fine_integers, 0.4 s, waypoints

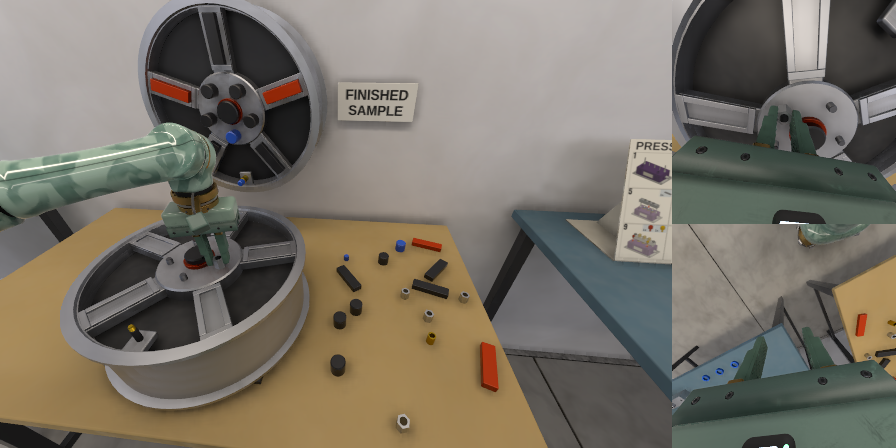R 390 -421 282, 1 0 -100, 0 100 0, 50. L 463 389 187, 0 0 -100, -55 84 0, 18. Base. Head 21 34. Camera 194 32 527, 77 30 -56, 37 -93 0
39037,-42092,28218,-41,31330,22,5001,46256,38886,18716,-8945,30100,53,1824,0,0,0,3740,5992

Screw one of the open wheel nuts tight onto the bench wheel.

39058,-42101,28210,-39,31331,19,5001,46301,38882,18683,4790,31028,33,11,2,7,-2,3754,6008
